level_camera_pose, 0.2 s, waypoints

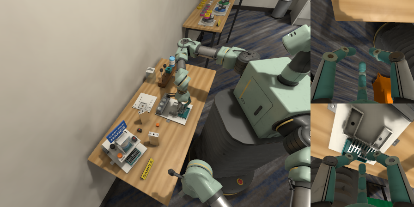R 126 797 589, 8 100 3, 48 -6 88, 23, tips 0 -20 146, 17 10 146, -17 10 146. L 100 744 97, 0 100 0, -9 0 100, 34, tips 0 25 147, 22 -12 147, -22 -13 147. Base. Camera 884, -6 79 61, 100 7 0
R531699397508600503548494588023t500500500i500500500m500500500 L525686274500600500491500600034t500500500i500500500m500500500 B500500500

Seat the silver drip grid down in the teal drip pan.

R532700397508600503549494587026t500499500i501501500m499501500
